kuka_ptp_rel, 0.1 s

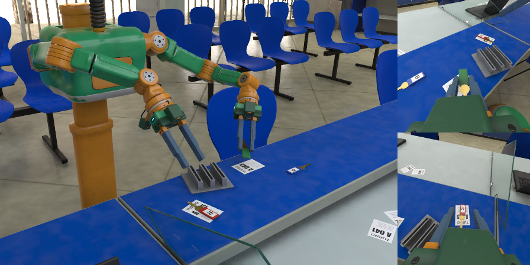R joints 105 7 -118 82 -122 51 -96, 545 4 948, 71 12 -69, 18 -98 1, 44. L joints 21 58 -15 84 94 -59 -40, 465 259 879, 55 -52 -66, -60 -79 12, 23. Torso joints 772. Camera 1226 -488 1385, -73 55 -40, 60 80 1

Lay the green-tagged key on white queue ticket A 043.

L: PTP_REL {A1 -0.98, A2 -0.44, A3 0.34, A4 -0.36, A5 0.16, A6 0.94, A7 -2.51}
L: GRIP(15.4)
